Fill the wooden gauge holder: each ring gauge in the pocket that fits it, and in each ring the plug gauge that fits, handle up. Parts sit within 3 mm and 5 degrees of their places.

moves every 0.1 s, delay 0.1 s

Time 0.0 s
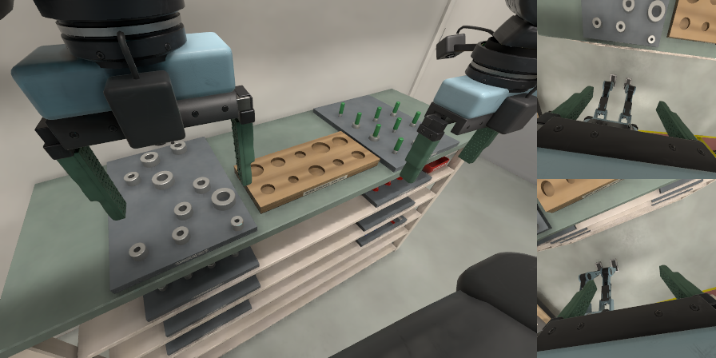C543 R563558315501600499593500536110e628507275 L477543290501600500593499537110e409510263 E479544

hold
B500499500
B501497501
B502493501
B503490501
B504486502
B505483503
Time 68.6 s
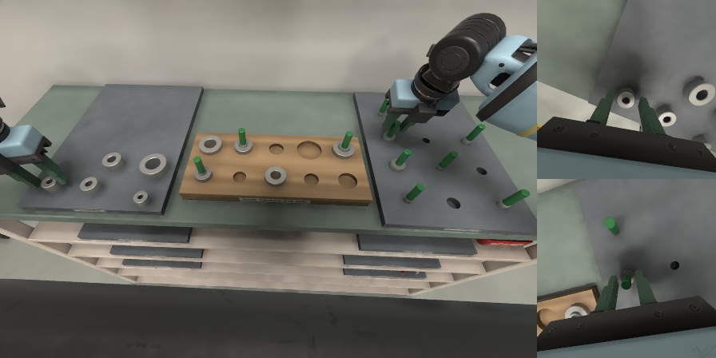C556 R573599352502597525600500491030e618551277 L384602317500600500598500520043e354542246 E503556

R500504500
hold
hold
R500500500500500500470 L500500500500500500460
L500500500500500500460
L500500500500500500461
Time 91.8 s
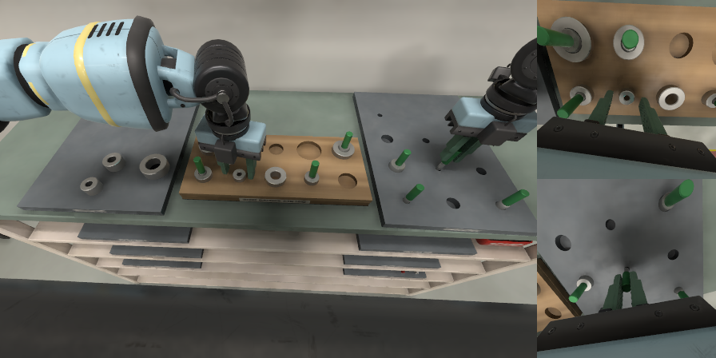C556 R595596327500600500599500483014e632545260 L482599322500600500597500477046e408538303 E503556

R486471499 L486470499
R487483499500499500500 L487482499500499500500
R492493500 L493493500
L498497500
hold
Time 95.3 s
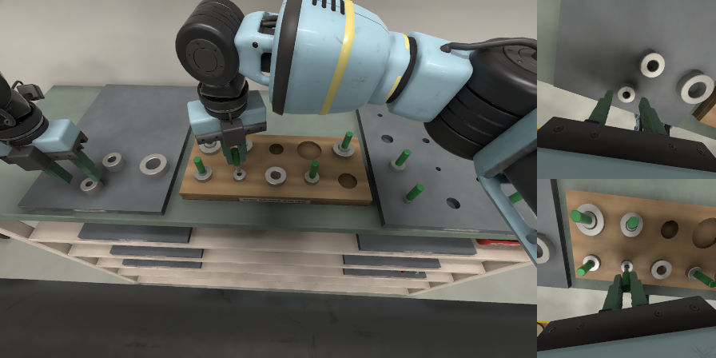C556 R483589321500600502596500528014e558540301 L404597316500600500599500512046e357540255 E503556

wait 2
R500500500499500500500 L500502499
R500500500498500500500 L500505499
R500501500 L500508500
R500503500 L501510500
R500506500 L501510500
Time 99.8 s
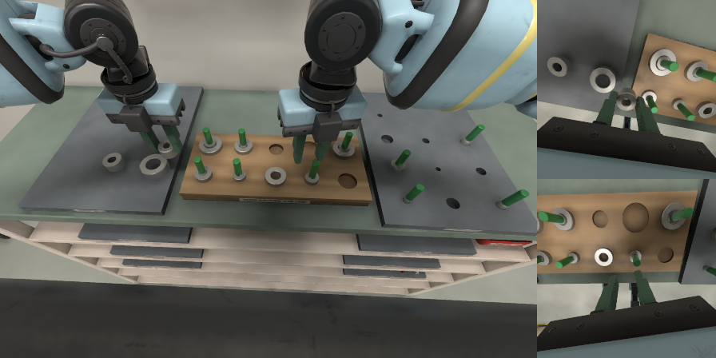C556 R519582315500600501599500515030e593538294 L451587328500600500600500495032e385533290 E503556

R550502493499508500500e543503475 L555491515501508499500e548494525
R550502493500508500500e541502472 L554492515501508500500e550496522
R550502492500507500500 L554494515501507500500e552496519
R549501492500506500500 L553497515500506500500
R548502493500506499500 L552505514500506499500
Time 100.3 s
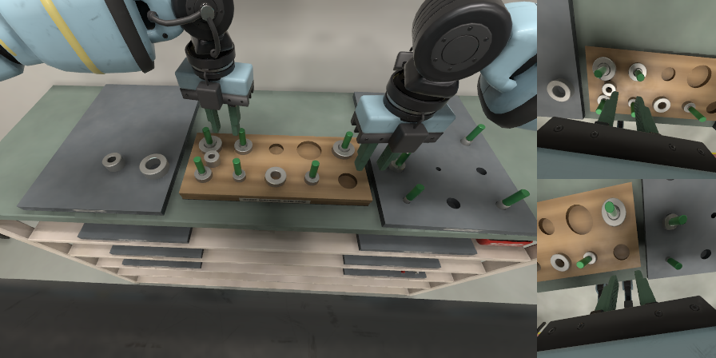C556 R546583311499600500600501501030e616539279 L480582336500600501598500481022e411530302 E503556

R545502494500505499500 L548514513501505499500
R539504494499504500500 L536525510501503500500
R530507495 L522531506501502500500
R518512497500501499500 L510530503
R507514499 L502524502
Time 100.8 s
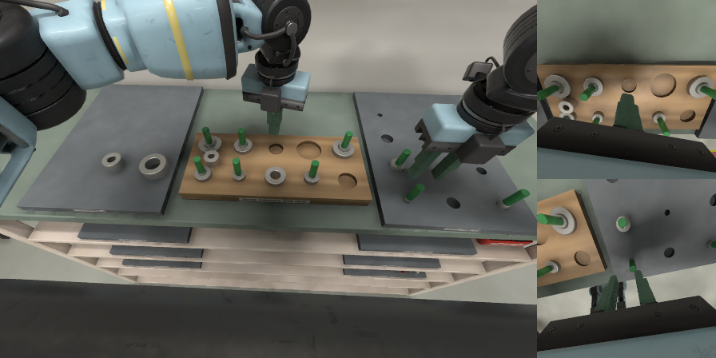C556 R568585307499600500600501493030e630541263 L501591342500600501596500474000e433535307 E503556

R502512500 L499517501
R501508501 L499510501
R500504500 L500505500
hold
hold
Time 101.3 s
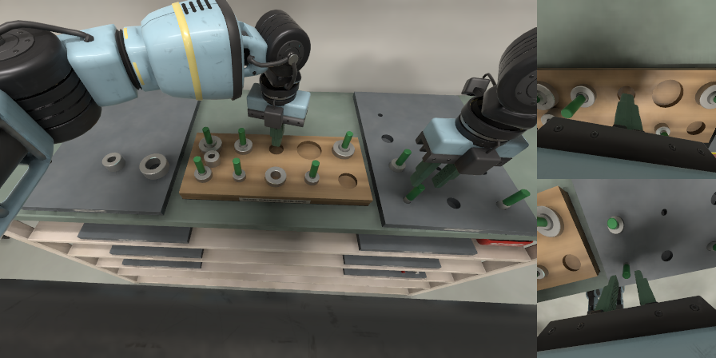C556 R570590307500600500600500493030e631543261 L502599343500600501596500473000e434539307 E503556

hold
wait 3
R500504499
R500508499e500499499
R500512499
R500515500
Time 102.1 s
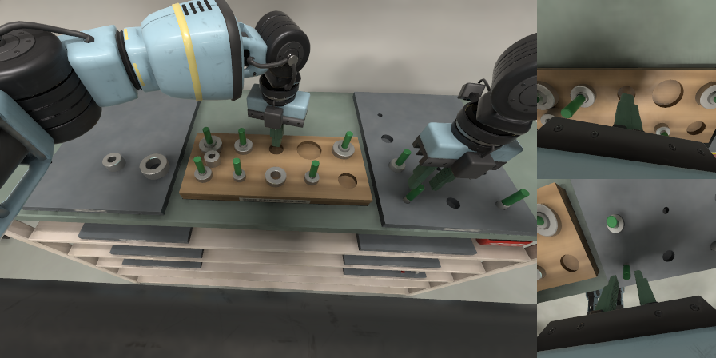C556 R570593307500600500600500492030e632544261 L502599343500600502596500473000e434540307 E503556

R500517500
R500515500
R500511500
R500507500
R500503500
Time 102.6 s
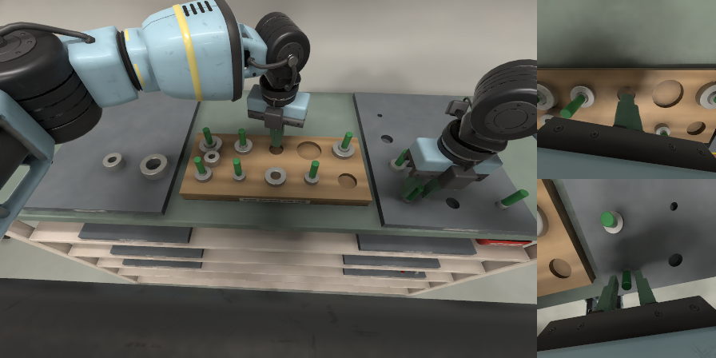C556 R570600307500600500600500493030e632547261 L502600343500600502596500473000e434540307 E503556

hold
hold
R500500500500500500470 L500500500500500500540
L500500500500500500540
L500500500500500500538
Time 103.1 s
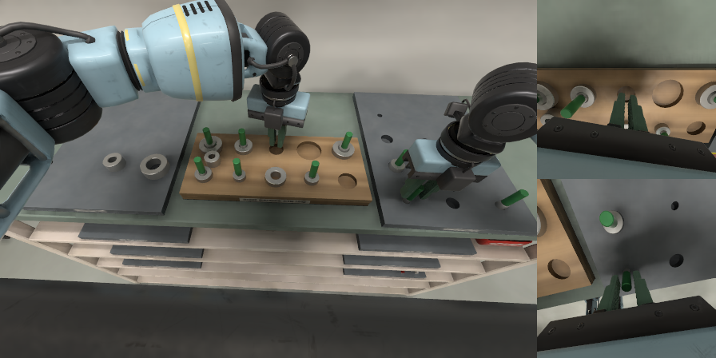C556 R570601307500600500600500493017e632547260 L502600343500600502596500473015e434540307 E503556

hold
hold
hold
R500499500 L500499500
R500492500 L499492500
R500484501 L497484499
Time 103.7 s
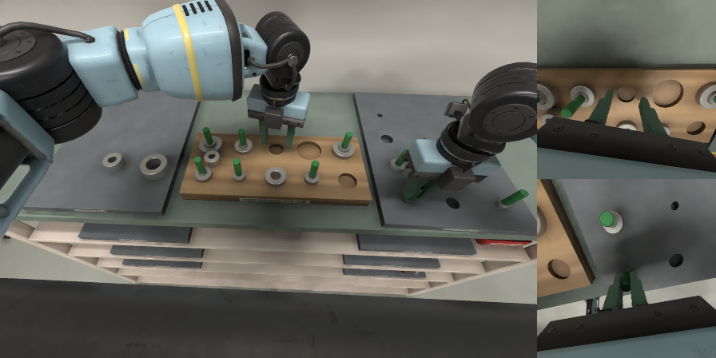C556 R570600307500600500600500493014e632547260 L502599343500600501596500473046e434539307 E503556

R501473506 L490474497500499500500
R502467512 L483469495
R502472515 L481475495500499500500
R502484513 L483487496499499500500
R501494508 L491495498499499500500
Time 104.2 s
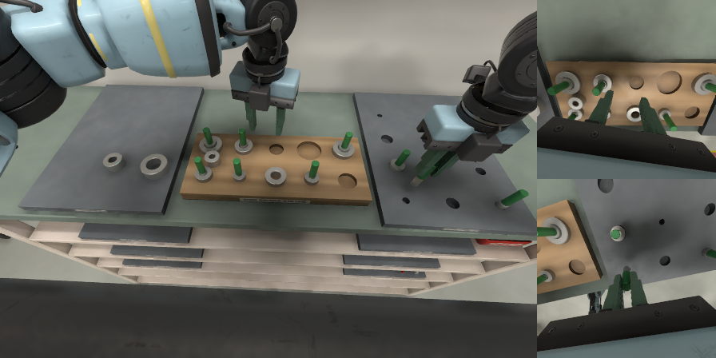C556 R571587312500600500600500493014e630543263 L495587341500600502597500475046e428533306 E503556

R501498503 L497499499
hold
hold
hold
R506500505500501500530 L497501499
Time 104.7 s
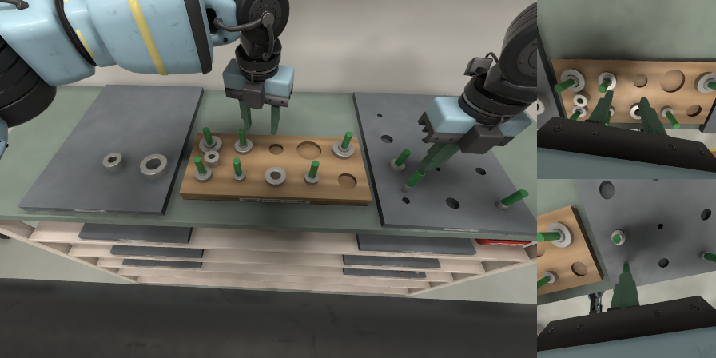C556 R571586313500600500600500493000e630542264 L494586340500600501597500476046e425533306 E503556

R514500510 L493501498
R526500518500502500500e505497493 L486501496500499500500
R536499525500503500500 L479502494500498500500
R542498530500503500500 L472502493500497500500
R544498532500504500500 L467503491499496500500e468499492
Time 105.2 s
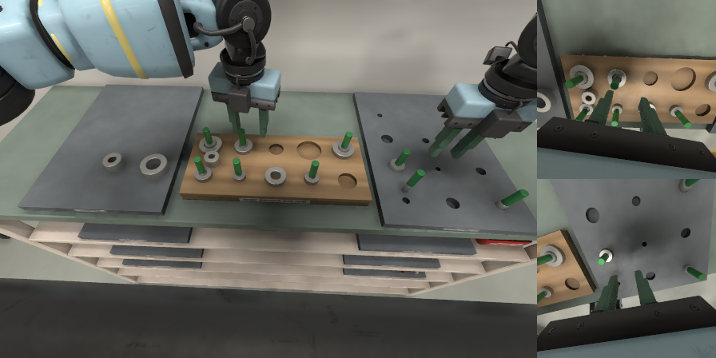C556 R584585322500600500599500489030e631541262 L487587338500600501597500477046e419533305 E503556

R545498532500505500500 L466503491499496500500e467498490
R546498532501505500500 L468503491499496500500
R545498532501504499500 L473504493
R544499531500504499500 L478506494500498501500
R538500528500503499500 L484509496
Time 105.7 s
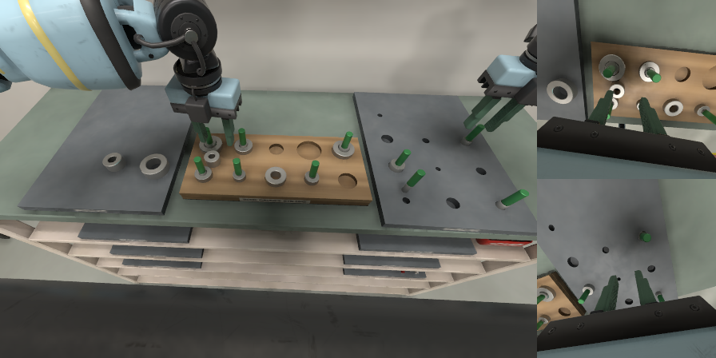C556 R608584339500600500598500481030e629541265 L470588334500600500599500483046e402533300 E503556

R531503523 L489511497
R520509516501501499500e492499509 L495511498499500500500
R511514509e496501504 L499510499
R504513504 L500507500
R501510501 L500504500
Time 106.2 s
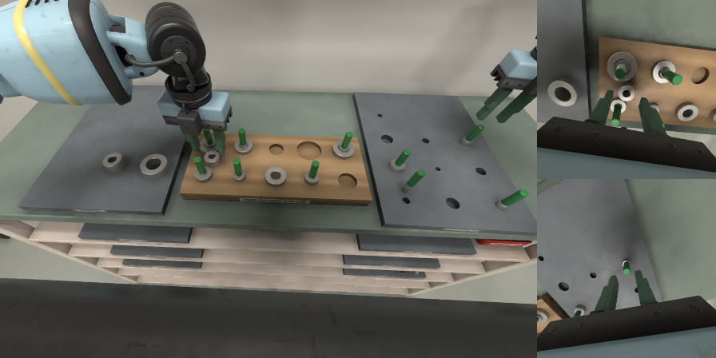C556 R620589348500600500598500478030e624541271 L466594333500600500599500484046e398536298 E503556

L500502500
hold
R499500500
hold
hold
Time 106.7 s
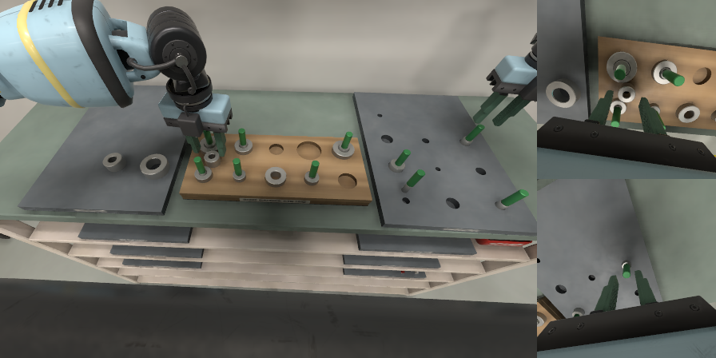C556 R620590348500600500598500478030e624542271 L466595333500600500599500484046e398536298 E503556

hold
R500504500 L500502500
R500509500 L500505500
R500513500 L500509500
R500515500 L500510500
R500516500 L500510500
